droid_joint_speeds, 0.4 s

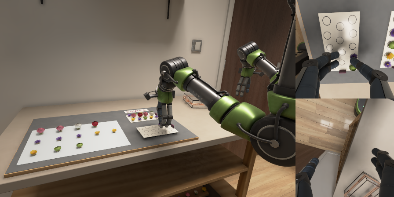R joints -5 16 106 -38 -103 -125, 559 -247 124, -1 0 -100, -42 91 0, 123, tips 0 -71 145, 12 70 146, -12 70 146. L joints 18 -8 122 15 -76 158, 448 310 51, 0 0 -100, 100 -9 0, 24, tips 0 21 145, 12 -21 147, -12 -20 147. Torso joints 627. Base. Camera -140 607 337, 90 -35 -28, -35 -94 4

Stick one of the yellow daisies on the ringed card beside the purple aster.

[0.00, 0.00, 0.00, 0.00, 0.00, 0.00, 0.02, 0.000, 0.000, 0.000, 0.000, 0.000, 0.000, 0.000, 0.000, 0.000, 0.05, 0.04, 0.06, 0.03, -0.10, 0.00, 0.80, 0.000, 0.000, 0.000, 0.000, 0.000, 0.000, 0.000, 0.000, 0.000, 0.000, 0.000, 0.000, 0.000]
